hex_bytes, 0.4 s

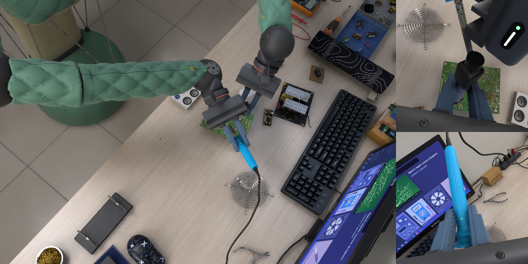R 171 832 325, 46 19 -87, -87 29 -39, 19. L 197 884 458, -27 83 -49, -87 0 49, 18. Base. Camera 1036, 6 92 39, 100 -7 0

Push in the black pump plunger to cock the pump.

4FF7EC8666B56A5AACFEC6F97E17988DBAEA6F5FEE801800800
